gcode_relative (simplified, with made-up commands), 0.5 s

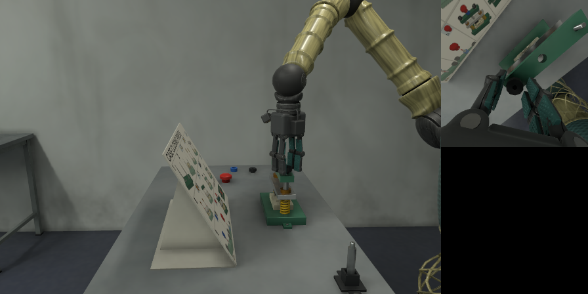R 631 -116 170, 0 0 -100, -94 -35 0, 42. Camera 946 785 439, -14 -96 -22, -99 15 -2

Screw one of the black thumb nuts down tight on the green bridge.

G91 G1 X0.3 Y-0.4 Z-1.0 A-0.2 B-0.1 C58.5 S41.7
